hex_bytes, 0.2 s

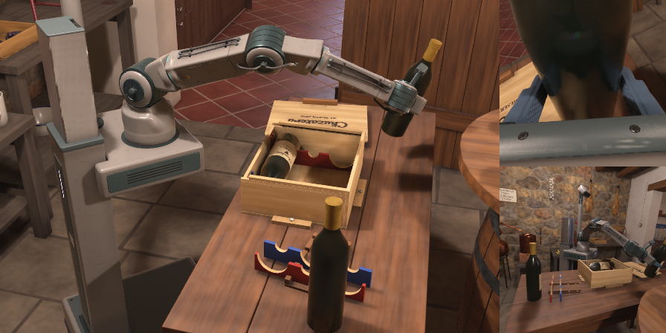R 445 718 1608, 32 42 85, 84 29 -46, 72. Base. Camera 913, 0 50 86, 100 0 0

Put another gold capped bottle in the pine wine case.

89178079D79D8179C06F3800800800
